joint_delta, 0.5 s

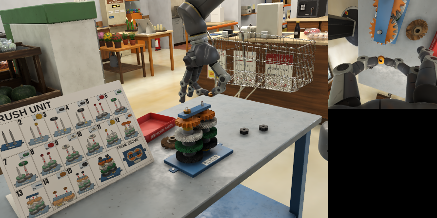R joints -43 29 -28 95 -11 84 -34, 531 196 991, -18 -6 -98, 92 35 -19, 13, tips 0 -23 158, 30 100 174, 0 14 160, -30 108 170. Torso joints 719. Base. Camera -225 771 1306, 83 -43 -35, -49 -87 -9

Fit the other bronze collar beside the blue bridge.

R426482484496518530625487t500503498i500500500m500496498r500500500 B500500500
